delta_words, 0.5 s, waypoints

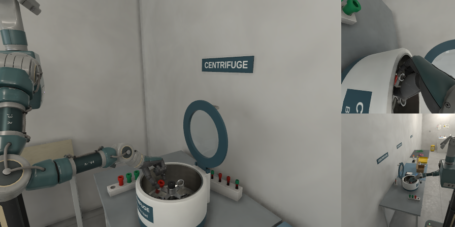R -54 471 713, 50 85 -16, 44 -9 89, 24, tips 15 20 124, 15 74 126, 6 44 68, -10 40 60, -22 40 54. Base. Camera 605, -1 25 97, 100 3 0

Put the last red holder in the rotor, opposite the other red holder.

R left 18 up 50 away 9 ccw 1 tipleft 2 open 1t500500500i500500500m500500506r500500504l500499504 B500500500
